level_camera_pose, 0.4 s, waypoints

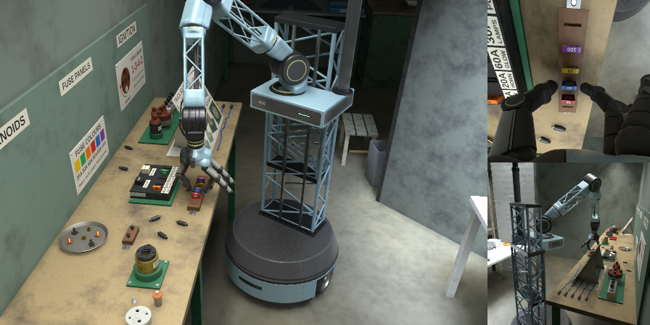R -152 955 1405, 0 100 0, 99 0 -10, 42, tips 0 -33 176, 30 124 157, 0 32 178, -30 124 157. Camera 1003, 1 52 86, 100 -2 0
R462739601500600500599500490042t500500500i500500500m500500500r500500500

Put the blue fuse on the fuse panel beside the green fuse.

R462739602500600500599500490011t500510499m500489500
